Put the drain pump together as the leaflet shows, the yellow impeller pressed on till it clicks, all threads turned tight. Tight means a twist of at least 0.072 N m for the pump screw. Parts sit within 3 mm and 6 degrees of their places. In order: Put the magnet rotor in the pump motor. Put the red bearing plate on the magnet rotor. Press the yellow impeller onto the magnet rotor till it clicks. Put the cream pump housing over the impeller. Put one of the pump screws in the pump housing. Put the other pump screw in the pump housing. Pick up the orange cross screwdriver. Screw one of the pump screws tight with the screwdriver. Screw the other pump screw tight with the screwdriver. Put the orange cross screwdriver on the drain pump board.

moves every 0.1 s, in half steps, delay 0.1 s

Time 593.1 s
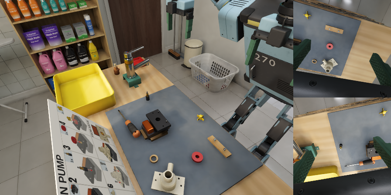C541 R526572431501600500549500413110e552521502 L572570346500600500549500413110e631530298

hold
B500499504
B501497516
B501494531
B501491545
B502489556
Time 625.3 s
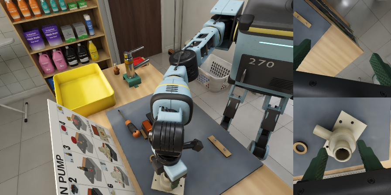C541 R504642312500600500546500411056e525585386 L604570327500600500584500445110e679530312

R501498499500500500460
R501500499500500500460
R500500500500500500460
R500500500500500500462
R500500500
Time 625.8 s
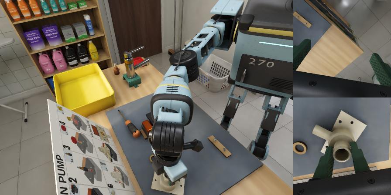C541 R504642312500600500546500411028e525585386 L604570327500600500584500445110e679530312

hold
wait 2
R500478500
R500456503500502500500
R497436524500514500500
R496430549500526500500e434474559
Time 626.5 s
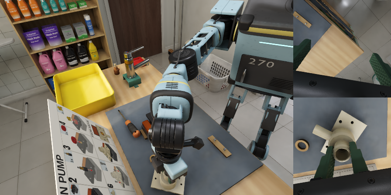C541 R504633314499600500542500409028e521582389 L604570327500600500584500445110e679530312

R494422562500532500500e434472567
R495422569501534499500e444472566
R494432575501536499500e448478571
R494448583501538499500e449484578
R492470596501538499500e451502586
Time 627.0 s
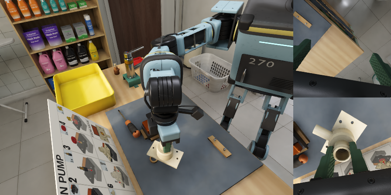C541 R502615333499600500511500401028e505575409 L604570327500600500584500445110e679531312

R491486604501536499500e455510597
R491498607500536497500e460510603
R491508607501536499500e467508604
R491512607501536499500
R491514607501536499500
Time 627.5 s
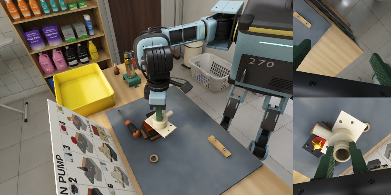C541 R500614359499600500480500402028e495578437 L604570327500600500584500445110e679531312

R494510575501526499500
R498506531501512499500
hold
R500502500500500500500
hold
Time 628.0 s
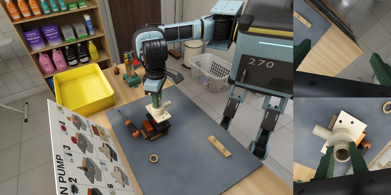C541 R499616372500600500465500406028e494579447 L604570327500600500584500445110e679531312

hold
R499502499
R499508499
R499518499
R499524501
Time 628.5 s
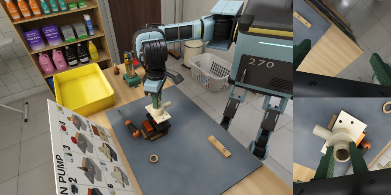C541 R499617372500600500465500406028e494579447 L604570327500600500584500445110e679531312

R499526501
R500526500
R501524499
R500520500
R500516500
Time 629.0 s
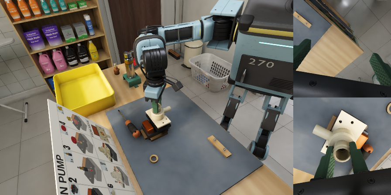C541 R499624372500600500465500406028e494582448 L604570327500600500584500445110e679531312

R500516500
R500510500
hold
hold
R500504500500502500515
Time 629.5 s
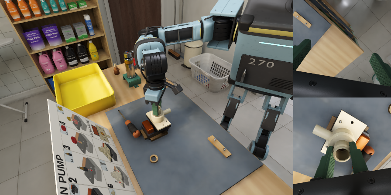C541 R499626372500600500465500406028e494583448 L604570327500600500584500445110e679531312

hold
hold
hold
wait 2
R500466500
R507438496500500500482
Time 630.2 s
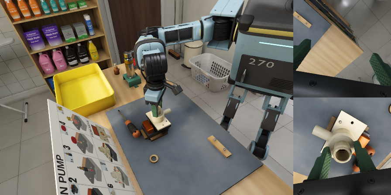C541 R499624372500600500465500406043e494582448 L604570327500600500584500445110e679531312

R542448478e502478466
R579474459e505488445
R596486449e508496431
R599492449e513500424
R599492449e517494423
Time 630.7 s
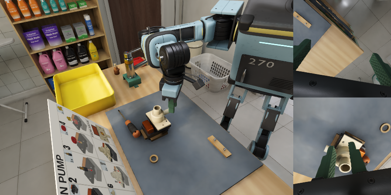C541 R521616360499600500465500406025e496579433 L604570327500600500584500445110e679531312

R598498450e521480425
R593508452e525484426
R588520454e528500429
R576544459e529518437
R567564464
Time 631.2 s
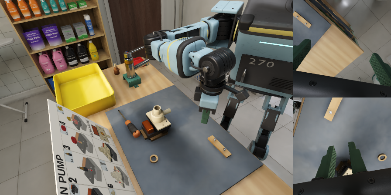C541 R543621349499600501465500406025e503578413 L604570327500600500584500445110e679531312

R561578470
R557586471
R554590471
R551586473
R532550485
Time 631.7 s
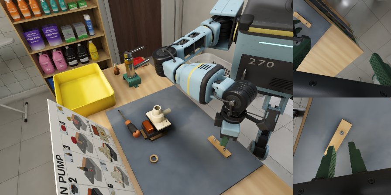C541 R560645340500600501465501406025e511591401 L604570327500600500584500445110e679531312

R510516496
hold
hold
R496504501
R493510501
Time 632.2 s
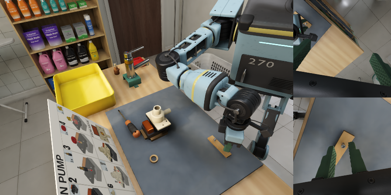C541 R560646340500600500465500406025e512592401 L604570327500600500584500445110e679530312

R494520500
R497524500
R500518500
hold
hold
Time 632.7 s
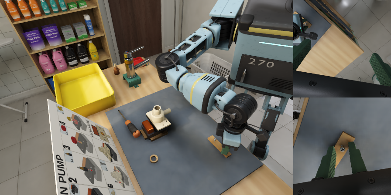C541 R559650340500600500465500406025e512594402 L604570327500600500584500445110e679531312

R500498500500500500476
hold
hold
hold
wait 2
R500480500
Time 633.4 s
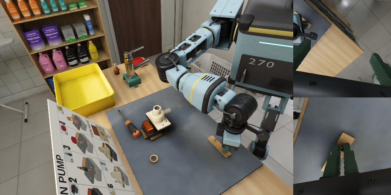C541 R559650340500600500465500406008e512594402 L604570327500600500584500445110e679531312

R494456502500502500500
R465438515500514500500
R432432529500526500500
R413436535500532500500
R407448537501534499500
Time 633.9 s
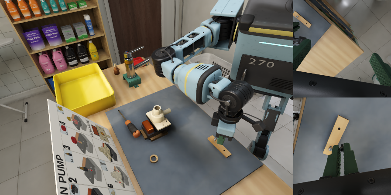C541 R547635346500600500450499414008e505587410 L604570327500600500584500445110e679531312

R401466540501534499500
R397484541501532501500e468484572
R393496542501532501500e472486573
R391500543500534500500e477492574
R391500543500534500500e482496570
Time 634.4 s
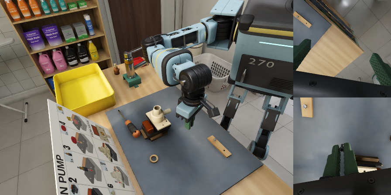C541 R518630357500600500425500434008e497584431 L604570327500600500584500445110e679530312

R397500541501530501500e487492560
R438500526501518501500e494498532
R480498507e498498510
hold
hold
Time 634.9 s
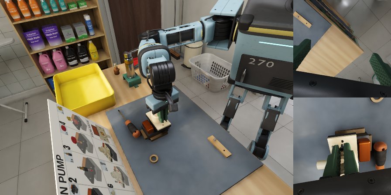C541 R504630363500600501416500446008e495583439 L604570327500600500584500445110e679531312

hold
hold
R500510500
R500520500
R500522500
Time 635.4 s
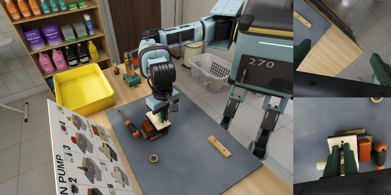C541 R504631363500600501416500446008e495584439 L604570327500600500584500445110e679531312

R500516500
R500508500
hold
hold
R500506500
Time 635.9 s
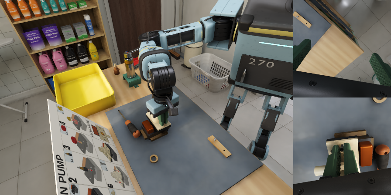C541 R504634362500600501416500446008e495584439 L604570327500600500584500445110e679531312

R500510500
R500512500
R500512500
hold
hold
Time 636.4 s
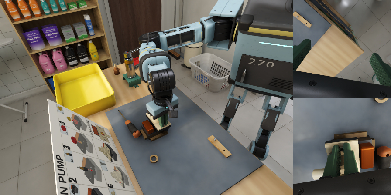C541 R504636363500600501416500446008e495585439 L604570327500600500584500445110e679531312

R500502500500500500510
R500502500500500500506
hold
hold
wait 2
R500480500
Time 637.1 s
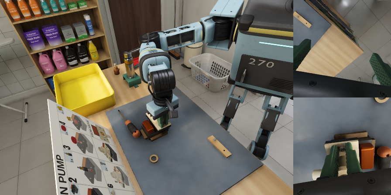C541 R504637363500600501416500446014e495586439 L604570327500600500584500445110e679531312

R509466498500494500510
R549486489500466500500
R593516478500436500500
R613532474500424500500e513514451
R615532473500422500500
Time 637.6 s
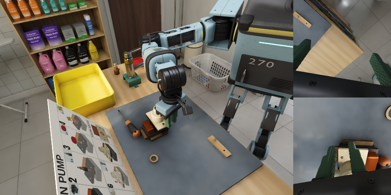C541 R518635359500600501438500422024e497586432 L604570327500600500584500445110e679530312

R613532474500420500500
R615534475500420500500
R616530474500422500500e531518430
R608528476500426500500e535514431
R565518485499454499500e524508457
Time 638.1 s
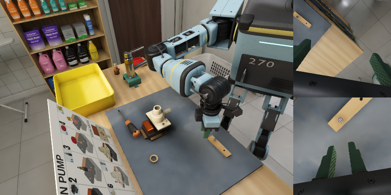C541 R549644352499600500509500400024e505591413 L604570327500600500584500445110e679530312

R522506494
R500500500
hold
R499502501
R496506501
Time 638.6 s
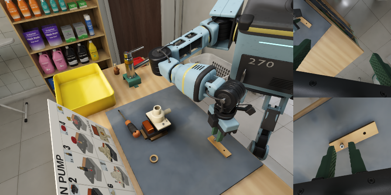C541 R555646351500600499522500402024e505592411 L604570327500600500584500445110e679530312

R493512501
R493522501
R496526501
R500518500
hold
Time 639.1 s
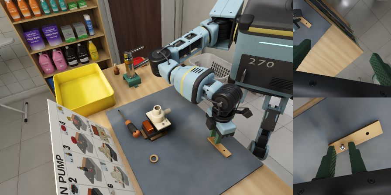C541 R553650352500600500522500402024e505594412 L604570327500600500584500445110e679530312

hold
R500500500501500501476
hold
hold
hold
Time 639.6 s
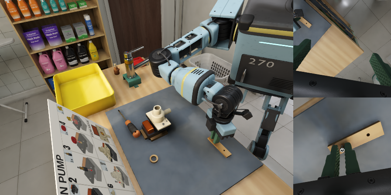C541 R554651351499600500522500402008e506594412 L604570327500600500584500445110e679530312

hold
hold
R500478500
R500452500499496499500
R500418500500478500500
R500396500500458500500
